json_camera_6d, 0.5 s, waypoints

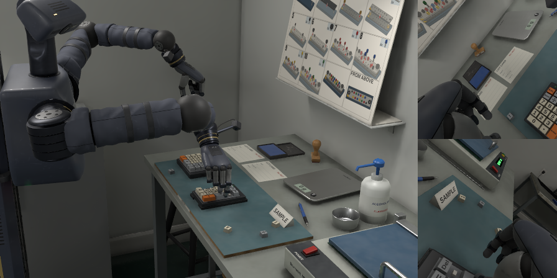R 41 150 1627, 4 97 24, 35 21 -91, 14, tips 15 26 124, 15 67 125, 7 44 74, -10 40 66, -21 39 59. L -60 -129 1900, -9 93 37, -100 -8 -5, 11, tips 15 -28 125, 15 -65 126, 6 -44 74, -10 -40 66, -21 -39 59. Base. Camera 793, 1 -93 -36
{"right": {"position": [0.041, 0.150, 1.627], "rotation": [0.936, -0.123, 0.330, 0.350, 0.207, -0.914], "gripper": 0.014, "thumb": [0.015, 0.026, 0.124], "index": [0.015, 0.067, 0.125], "middle": [0.007, 0.044, 0.074], "ring": [-0.010, 0.040, 0.066], "little": [-0.021, 0.039, 0.059]}, "left": {"position": [-0.060, -0.129, 1.900], "rotation": [0.022, 0.369, -0.929, -0.996, -0.076, -0.054], "gripper": 0.011, "thumb": [0.015, -0.028, 0.125], "index": [0.015, -0.065, 0.126], "middle": [0.006, -0.044, 0.074], "ring": [-0.010, -0.040, 0.066], "little": [-0.021, -0.039, 0.059]}, "base": [0.000, 0.000, 0.000]}

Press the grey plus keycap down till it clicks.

{"right": {"position": [0.038, 0.171, 1.636], "rotation": [0.936, -0.124, 0.330, 0.350, 0.209, -0.913], "gripper": 0.014, "thumb": [0.015, 0.026, 0.124], "index": [0.015, 0.066, 0.125], "middle": [0.006, 0.044, 0.074], "ring": [-0.010, 0.040, 0.065], "little": [-0.022, 0.039, 0.060]}, "left": {"position": [-0.060, -0.129, 1.900], "rotation": [0.022, 0.369, -0.929, -0.996, -0.076, -0.054], "gripper": 0.011, "thumb": [0.015, -0.028, 0.125], "index": [0.015, -0.065, 0.125], "middle": [0.007, -0.044, 0.074], "ring": [-0.010, -0.040, 0.065], "little": [-0.021, -0.039, 0.059]}, "base": [0.000, 0.000, -0.001]}
